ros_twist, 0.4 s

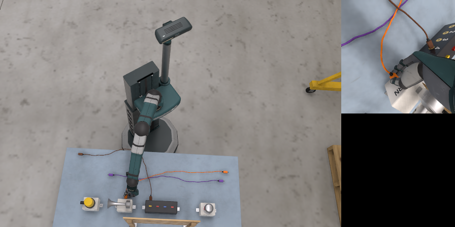R 478 -489 892, -15 -68 -71, 53 56 -64, 9, tips 15 33 124, 25 56 125, 10 59 125. Base. Camera 878 -536 3116, -31 27 -91, 56 83 5

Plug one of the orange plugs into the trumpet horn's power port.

twist: {linear: {x: 0.011, y: -0.010, z: 0.000}, angular: {x: 0.00, y: 0.00, z: 0.00}}
gripper: {position: 0.000}
thumb: {thumb_x: 0.001, thumb_y: 0.001, thumb_z: 0.001}
index: {index_x: 0.000, index_y: -0.001, index_z: 0.000}
middle: {middle_x: -0.001, middle_y: -0.001, middle_z: 0.000}
cmd_vel: {linear: {x: 0.000, y: 0.000}, angular: {z: 0.000}}
